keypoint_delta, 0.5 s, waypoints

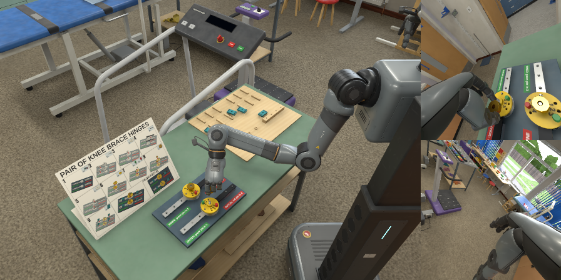R 820 667 1303, 1 100 0, 34 0 94, 96, tips 17 -13 122, 29 106 123, 6 107 125, -18 107 121. L 6 1027 785, 0 100 0, 7 0 100, 12, tips 16 -25 124, 25 -63 125, 6 -45 64, -14 -43 57. Base. Camera 1142, 0 70 72, 100 0 0

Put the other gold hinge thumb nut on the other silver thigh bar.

R501500500 L499507467498500487503500511t505481495i498518493m500500500r500500500 B500500500
